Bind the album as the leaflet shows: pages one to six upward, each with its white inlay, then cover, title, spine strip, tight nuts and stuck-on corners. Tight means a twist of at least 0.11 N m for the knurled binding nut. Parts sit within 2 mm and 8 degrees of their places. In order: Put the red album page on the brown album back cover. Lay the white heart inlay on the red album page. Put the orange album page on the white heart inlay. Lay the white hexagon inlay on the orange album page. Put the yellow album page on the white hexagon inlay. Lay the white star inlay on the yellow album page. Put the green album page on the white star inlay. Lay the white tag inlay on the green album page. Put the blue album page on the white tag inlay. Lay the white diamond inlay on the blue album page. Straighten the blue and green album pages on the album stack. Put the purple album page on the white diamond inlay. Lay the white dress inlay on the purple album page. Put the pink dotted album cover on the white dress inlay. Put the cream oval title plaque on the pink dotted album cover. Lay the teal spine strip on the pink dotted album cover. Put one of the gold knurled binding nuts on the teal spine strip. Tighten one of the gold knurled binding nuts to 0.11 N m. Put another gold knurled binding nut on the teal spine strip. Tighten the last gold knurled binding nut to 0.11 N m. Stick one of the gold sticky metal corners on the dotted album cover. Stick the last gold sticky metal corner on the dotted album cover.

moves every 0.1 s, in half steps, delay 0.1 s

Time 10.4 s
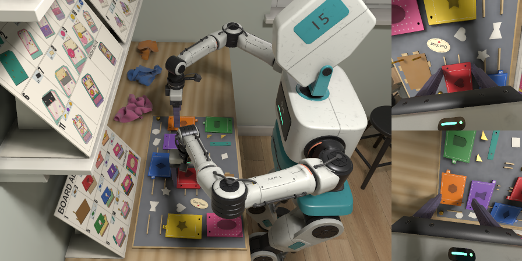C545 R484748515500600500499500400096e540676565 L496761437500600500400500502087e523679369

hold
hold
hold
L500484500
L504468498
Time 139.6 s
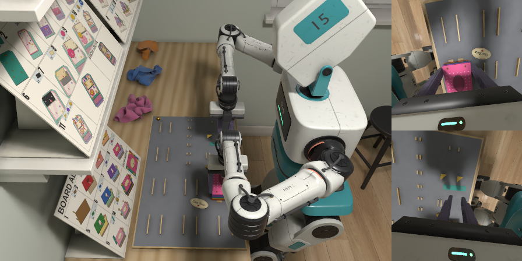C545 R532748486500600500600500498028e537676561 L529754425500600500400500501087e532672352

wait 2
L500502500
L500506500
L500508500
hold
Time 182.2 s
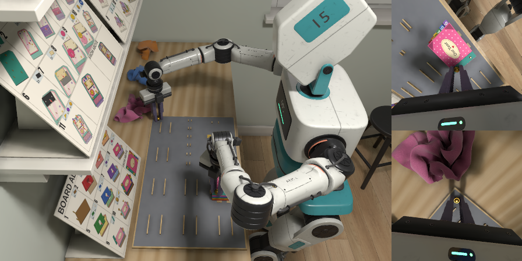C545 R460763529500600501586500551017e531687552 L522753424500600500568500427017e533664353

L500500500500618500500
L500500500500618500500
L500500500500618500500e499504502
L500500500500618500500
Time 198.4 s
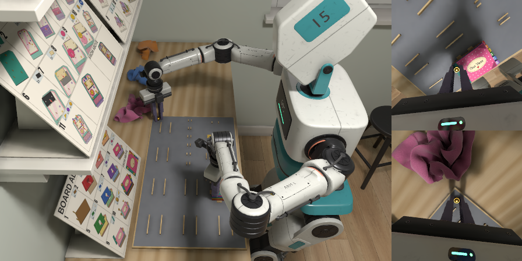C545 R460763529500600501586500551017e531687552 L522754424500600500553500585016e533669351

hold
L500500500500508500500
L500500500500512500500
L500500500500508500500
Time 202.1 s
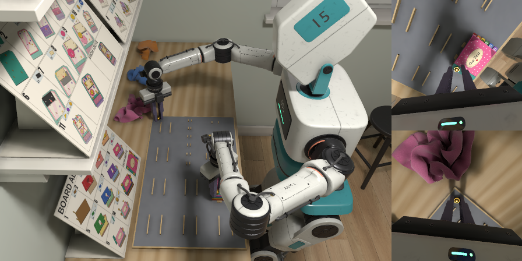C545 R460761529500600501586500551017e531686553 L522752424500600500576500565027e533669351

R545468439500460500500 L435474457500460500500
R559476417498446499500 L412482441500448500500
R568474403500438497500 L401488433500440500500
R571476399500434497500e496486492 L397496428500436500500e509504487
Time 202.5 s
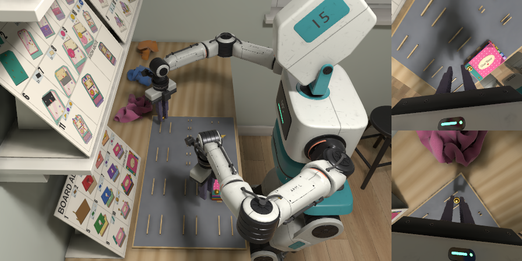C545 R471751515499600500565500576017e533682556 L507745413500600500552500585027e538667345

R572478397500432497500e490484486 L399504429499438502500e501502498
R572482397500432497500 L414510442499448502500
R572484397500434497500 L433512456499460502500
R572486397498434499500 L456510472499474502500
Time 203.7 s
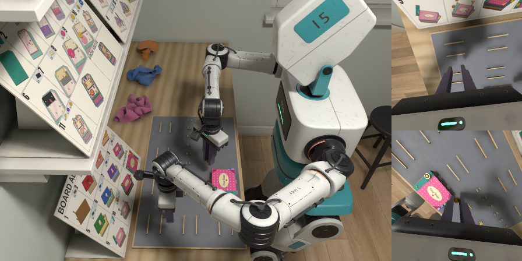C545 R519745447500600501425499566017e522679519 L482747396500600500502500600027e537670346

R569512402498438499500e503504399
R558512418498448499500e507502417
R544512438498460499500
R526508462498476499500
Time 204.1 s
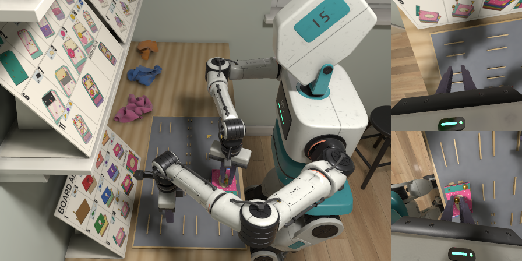C545 R533747427500600501404500528017e523680500 L482747396500600500502500600027e537669346

R511506481497488500500
R503510492
R501516498 L499500502
R502512501
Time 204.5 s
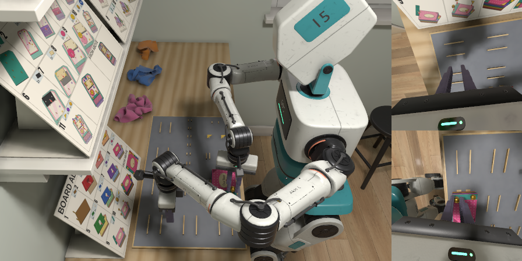C545 R536750423500600500402500519017e524681498 L482747396500600500502500600027e537669346

hold
hold
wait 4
R498504499
R498508499
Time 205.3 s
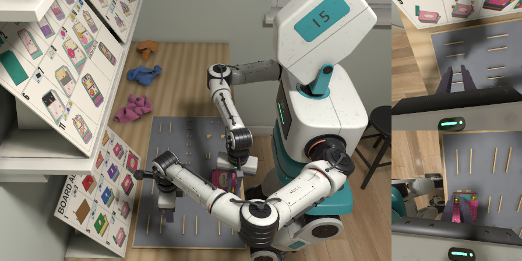C545 R536751424500600500402500520017e523682498 L482747396500600500502500600027e537669346

R498512499
R500512500
R500508500
hold
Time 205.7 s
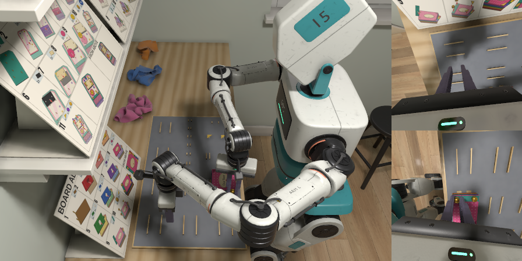C545 R536753423500600500402500520017e524683498 L482747396500600500502500600027e537669346

hold
R499502502502550501500
R499502502502600501500e500500500
R500502500500616500500
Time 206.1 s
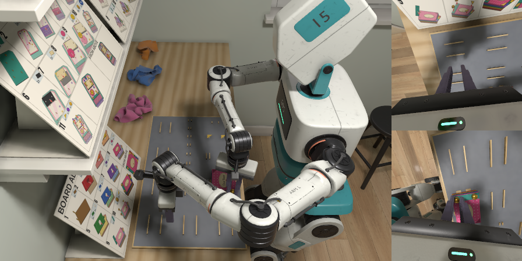C545 R536753423500600500416500554017e524683497 L482747396500600500502500600027e537670346

R500502500500616500500
R500502500500616500500e500500500
R502502501500618500500
R502502501500618500500
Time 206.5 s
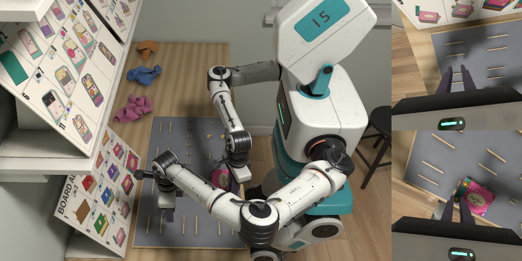C545 R536753423500600500489500599017e524683497 L482747396500600500502500600027e537669346

R503502500500616500500e501500496
R501502498500616500500
R501502498500618500500
R501502498500618500500e500500500
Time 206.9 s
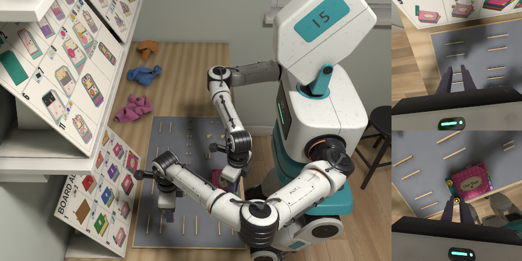C545 R536753423500600500562500578017e524684497 L482747396500600500502500600027e537670346

R501502498500618500500
R501502498500618500500
R501502498498616499500
R501502498498616499500e500502500
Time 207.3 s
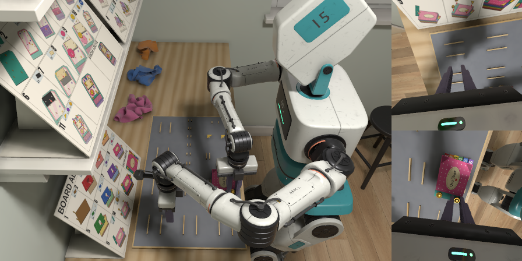C545 R536753423500600500600500500017e524684497 L482747396500600500502500600027e537670346

R500502497500618500500
R500502497500618500500
R500502497498618499500e500504500
R500502497497618500500
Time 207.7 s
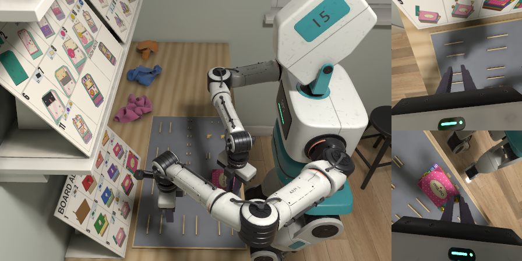C545 R536753423500600500553500415017e524685497 L482747396500600500502500600027e537669346

R498502499499616502500
R498502499500616500500e500502500
R498502499500618500500
R498502499499618502500
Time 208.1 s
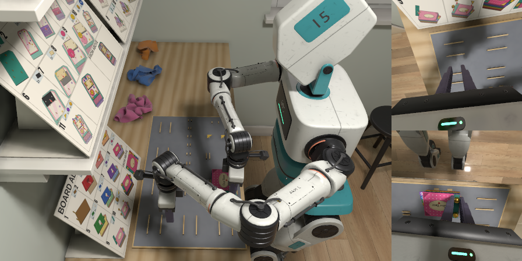C545 R536753423500600501467500406017e524685497 L482747396500600500502500600027e537670346

R498502499499610502510
R498502499499568502509
hold
R498502499498504499500
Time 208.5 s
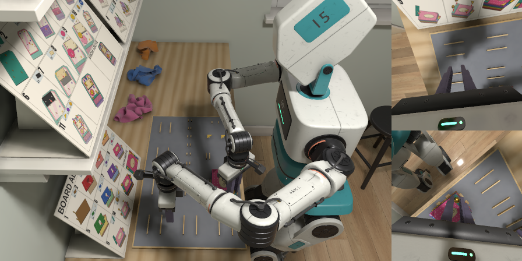C545 R536753423499600501424500435017e524686497 L482747396500600500502500600027e537670346

R498502499498500499500
hold
hold
hold
R500500500500450500500e500492500
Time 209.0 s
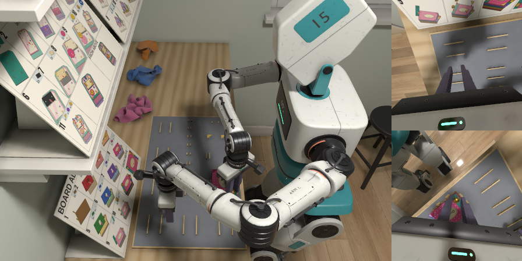C545 R536754423500600500424500435026e524687497 L482747396500600500502500600027e537670346

R500498500500400500500
R501498498500384500500
R501498498500384500500
R501498498500382500500
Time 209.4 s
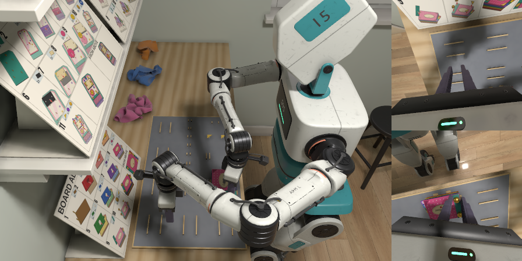C545 R536753423500600500484500401026e524685497 L482747396500600500502500600027e537669346

R500498500500382500500e499488502
R500498500500382500500
R500498500500382500500
R503498500500384500500
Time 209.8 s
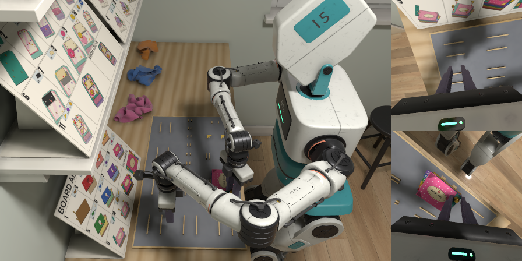C545 R536753423500600499568500426026e524684498 L482747396500600500502500600027e537670346

R502500501500384500500
R500500500500382500500e500496500
R500500500500382500500
R500500500500382500500
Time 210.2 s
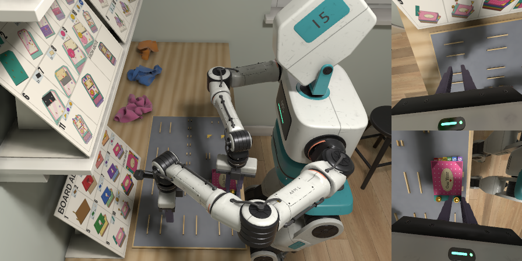C545 R536753423501600499600499495026e524684498 L482747396500600500502500600027e537670346

R500502500500384500500
R500500500500384500500e501492496
R499500502500382500500
R499500502499382502500
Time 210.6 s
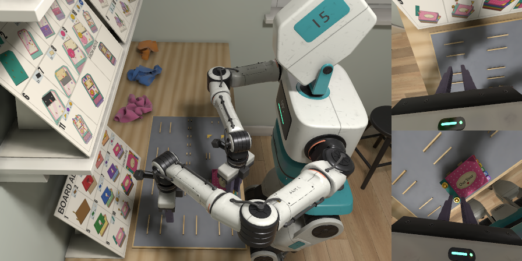C545 R536753423501600500557499582026e524683497 L482747396500600500502500600027e537669346

R499500502499384502500
R500500500500384500500
R500500500500382500500e501494496
R500500500500382500500
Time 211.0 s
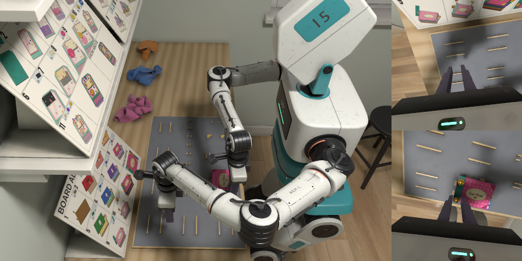C545 R536753423500600500472500596026e524683497 L482747396500600500502500600027e537669346

R500500500500382500500
R500500500500382500500
R498500499500392500474
R500500500500434500500
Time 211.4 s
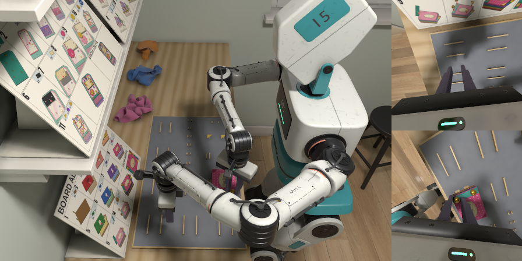C545 R536753423500600500408499538026e524683497 L482747396500600500502500600027e537669346

R500500500500476500500
R500500500
hold
hold
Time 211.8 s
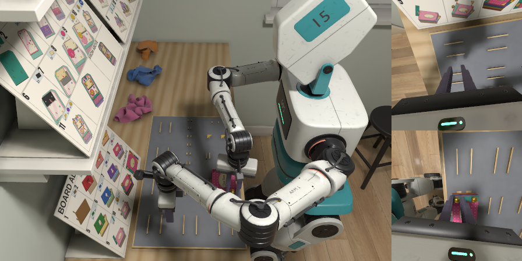C545 R536753423500600500402500519017e524683497 L482747396500600500502500600027e537669346

hold
hold
R500500500500550500500e499492502
R500500500500600500500
R500500500500616500500
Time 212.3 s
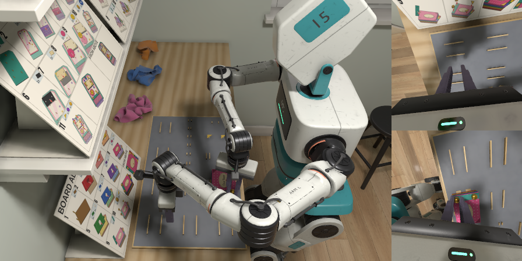C545 R536753423500600500416500554017e524683497 L482748396500600500502500600027e537670346

R500500500500618500500
R500500500500618500500
R500500500500616500500e500498500
R500500500500616500500
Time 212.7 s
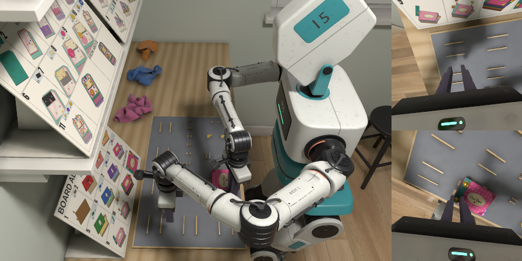C545 R536753423500600500489500599017e524683497 L482747396500600500502500600027e537670346

R500500500500618500500
R500500500500618500500
R501500498500618500500e500498500
R501500498500618500500
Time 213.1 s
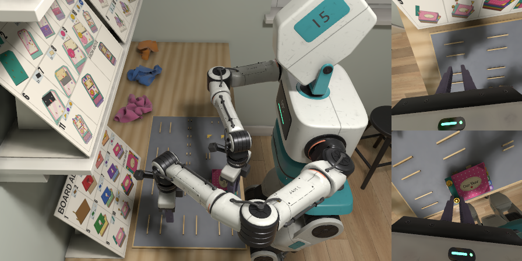C545 R536753423501600500571500570017e524684497 L482747396500600500502500600027e537669346

R501500498500616500500
R501500498500616500500
R501500498500618500500e500500500
R501500498500618500500
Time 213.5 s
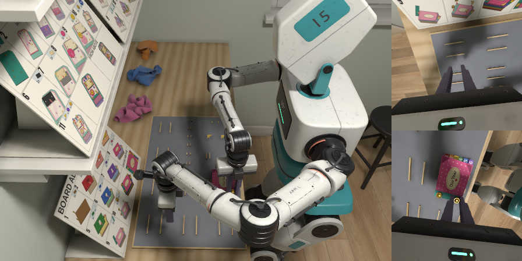C545 R536753423500600500600500500017e524684498 L482747396500600500502500600027e537669346

R500500497500618500500
R498500499500618500500e500500500
R498500499499616502500
R498500499499616502500
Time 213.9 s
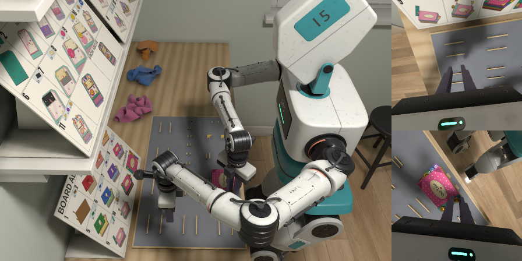C545 R536753423500600500553500415017e524685498 L482747396500600500502500600027e537669346

R498500499500618500500e501500496
R498500499500618500500
R498500499499618502500
R498500499499618502500
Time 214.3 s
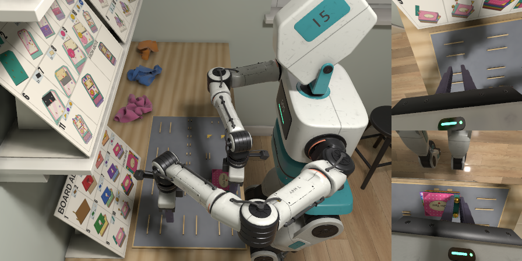C545 R536753423500600500467500406017e524685497 L482747396500600500502500600027e537669346

R500500500500608500510e500502500
R500500500500568500509
hold
hold
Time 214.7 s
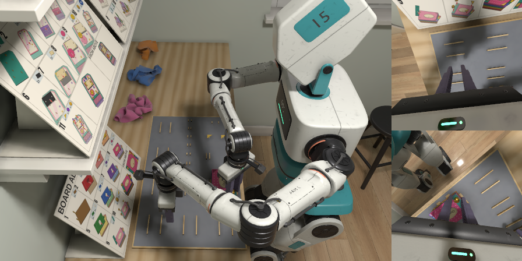C545 R536753423500600500424500435027e524686497 L482747396500600500502500600027e537669346

hold
R500502500500500500500
hold
R500500500
hold
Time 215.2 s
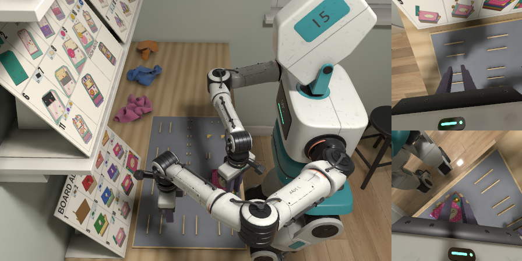C545 R536753423500600500424500435026e524686497 L482747396500600500502500600027e537669346

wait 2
R500500500500450500500
R500500500500400500500
R500500500500384500500e499490502
R500500500500384500500
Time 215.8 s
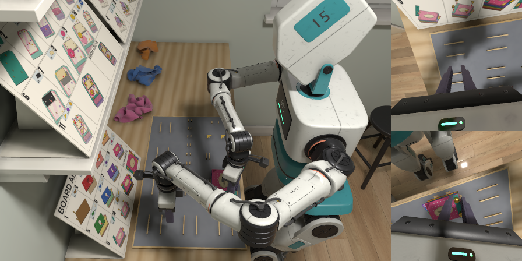C545 R536753423500600500473500404026e524685497 L482748396500600500502500600027e537670346

R500500500500382500500
R500498500501382498500
R500500500501384498500e500492500
R500500500500384500500
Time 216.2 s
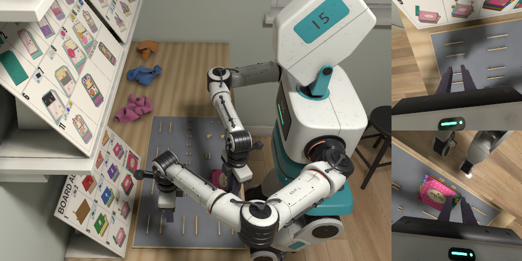C545 R536753423500600500558500419026e524684497 L482747396500600500502500600027e537670346

R500500500500382500500
R500500500500382500500
R500500500500382500500
R500500500500382500500e500494500
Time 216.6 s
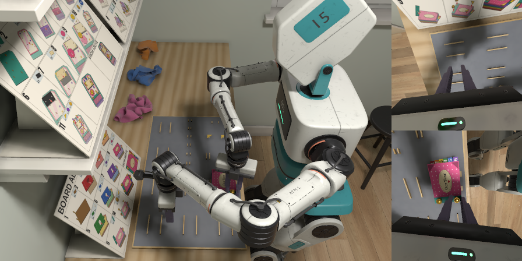C545 R536753423500600500600500495026e524684498 L482747396500600500502500600027e537670346

R500500500500384500500
R500500500500384500500
R500502500500382500500
R500500500500382500500
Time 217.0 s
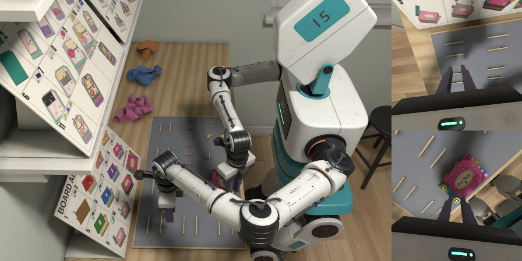C545 R536753423501600500566500575026e524684497 L482747396500600500502500600027e537669346

R500500500500382500500e501494496
R500500500500382500500
R500500500500384500500
R500500500500384500500
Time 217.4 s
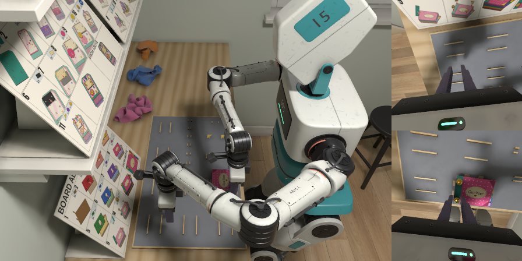C545 R536753423500600501493499600026e524683497 L482747396500600500502500600027e537669346

R500500500500382500500e499492502
R500500500498382499500
R498500499500384500500
R500500500500392500474
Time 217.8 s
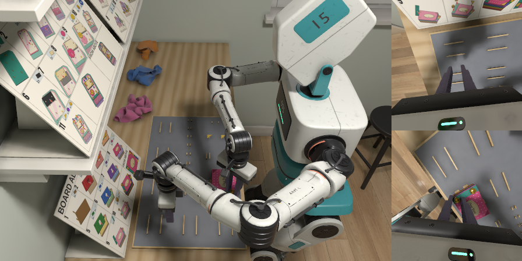C545 R536753423500600500418500557026e524683497 L482747396500600500502500600027e537670346

R500500500500432500500
R499500502500476500500
R500500500
hold
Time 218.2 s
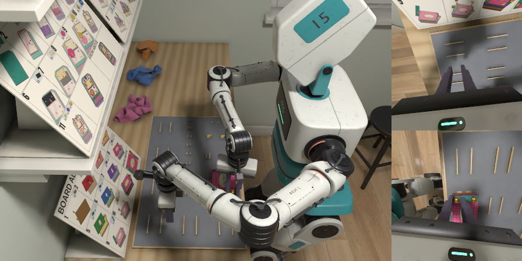C545 R536753423500600500402500519026e524683497 L482747396500600500502500600027e537670346

hold
hold
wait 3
R500500500500550500500
R500500500500600500500e500496500
